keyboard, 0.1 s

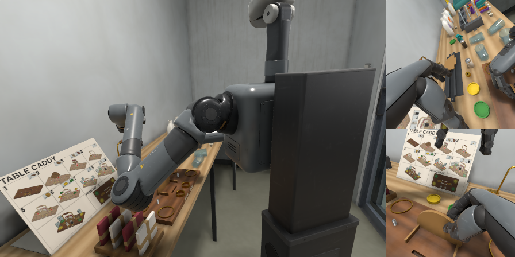R -166 461 853, -19 86 -48, -98 -10 20, 0, tips 18 40 123, 24 57 125, 6 55 125, -13 53 120. L -291 323 858, 1 100 0, 8 0 -100, 96, tips 17 13 122, 29 -106 123, 6 -107 125, -18 -107 121. Base. Camera 545, -2 27 96, 100 6 0

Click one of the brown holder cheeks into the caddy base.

R> r4
